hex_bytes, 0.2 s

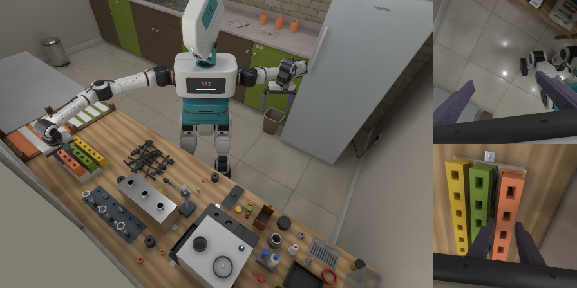R -723 890 670, -20 97 14, -59 0 -81, 41. L 352 752 940, 0 100 0, -100 0 -4, 128. Base. Camera 1016, 3 75 66, 100 -4 0

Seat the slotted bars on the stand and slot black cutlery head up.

8557C16D0800800800AD6800800800800800800000800800800
